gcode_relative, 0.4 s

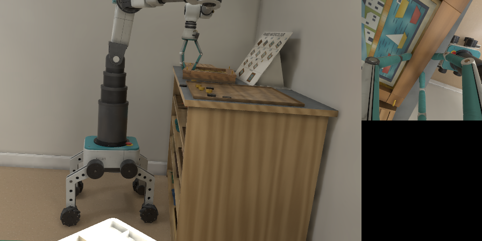R 372 -100 844, 0 0 -100, -95 31 0, 49, tips 0 -32 200, 26 16 199, -26 16 199. Base. Camera -105 -1951 1016, 24 94 -23, 97 -22 8

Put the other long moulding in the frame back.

G91 G1 X0.0 Y0.0 Z0.0 A0.0 B0.0 C0.0 S53.7
M100 (thumb) 0.0 -14.0 2.4
M100 (index) 1.1 6.9 0.0
M100 (middle) -1.0 6.8 0.1
